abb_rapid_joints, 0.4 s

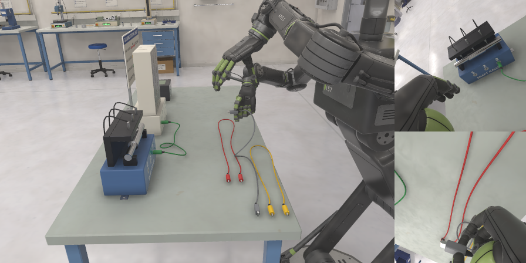R joints -21 54 19 136 86 -64 149, 365 -208 1015, 53 85 -3, 0 -4 -100, 2, tips 18 34 106, 18 57 108, 6 45 63, -10 42 57, -22 42 51. L joints 109 16 -76 108 75 -103 88, 427 -11 1188, 0 0 -100, -100 0 0, 96, tips 15 12 123, 21 -106 124, 4 -106 125, -13 -107 122, -28 -104 102. Torso joints 456. Base. Camera 688 853 1446, -15 -90 -41, -98 18 -3
T_ROB_R: MoveAbsJ [-20.7,54.3,18.6,136.3,85.9,-63.7,149.0], vmax, fine, tool0;
T_ROB_R: g_MoveTo 1.9;
T_ROB_R: Set_thumb [17.9,33.9,106.4];
T_ROB_R: Set_index [18.4,56.7,108.3];
T_ROB_R: Set_middle [6.5,44.8,63.2];
T_ROB_R: Set_ring [-10.3,42.2,56.7];
T_ROB_R: Set_little [-21.7,41.7,51.5];
T_ROB_L: MoveAbsJ [108.6,16.5,-76.4,107.8,75.4,-102.9,87.6], vmax, fine, tool0;
T_ROB_L: g_MoveTo 96.0;
T_ROB_L: Set_thumb [15.0,12.0,123.1];
T_ROB_L: Set_index [21.1,-105.6,124.2];
T_ROB_L: Set_middle [4.0,-106.2,125.3];
T_ROB_L: Set_ring [-12.6,-106.9,121.5];
T_ROB_L: Set_little [-28.1,-104.4,102.2];
Set_torso [455.6];
Set_base [0.0,0.0,0.0];

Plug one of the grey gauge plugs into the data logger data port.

T_ROB_R: MoveAbsJ [-20.7,54.3,18.7,136.3,86.0,-63.7,148.9], vmax, fine, tool0;
T_ROB_R: g_MoveTo 0.0;
T_ROB_R: Set_thumb [18.3,39.8,104.1];
T_ROB_R: Set_index [19.7,50.0,104.7];
T_ROB_R: Set_middle [6.5,44.8,63.1];
T_ROB_R: Set_ring [-10.5,42.4,56.5];
T_ROB_R: Set_little [-21.2,41.4,51.9];
T_ROB_L: MoveAbsJ [108.6,16.4,-76.4,107.8,75.5,-102.9,87.7], vmax, fine, tool0;
Set_base [-16.5,-101.8,-0.5];
